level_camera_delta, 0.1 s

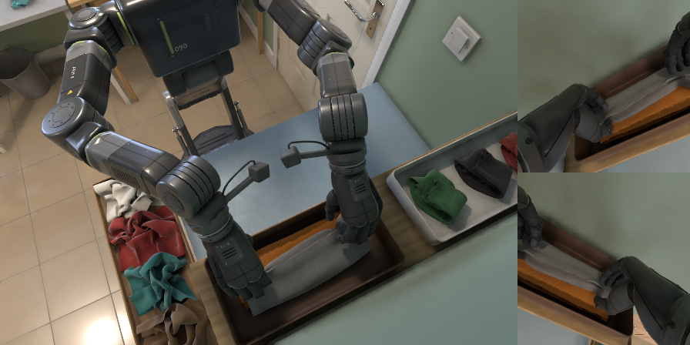R -21 614 75, 18 98 -1, 42 -9 -90, 28, tips 15 25 124, 21 69 125, 4 68 125, -12 69 122, -27 71 110. L 134 613 151, -10 98 -15, -45 9 89, 28, tips 15 -25 125, 21 -69 126, 4 -68 126, -12 -69 121, -27 -71 110. Base. Camera 1043, -3 92 40, 100 3 0

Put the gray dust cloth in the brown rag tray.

R499489502500500500501t500500500i500500500m500500500r500500500l500500500 L500489502500500500501t500501500i500499499m500500500r500500500l500500500
